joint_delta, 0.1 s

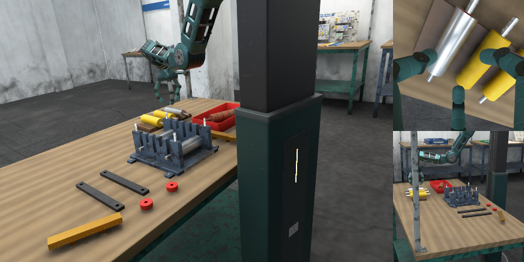R joints -1 24 77 -40 -94 -103, 525 -66 97, -1 0 -100, -14 99 0, 61, tips 0 -39 153, 34 19 152, -33 19 152. Torso joints 823. Base. Camera -544 595 411, 75 -56 -36, -62 -78 -9

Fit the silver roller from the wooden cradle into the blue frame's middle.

R502495460501538530501t500500500i500500500m500500500
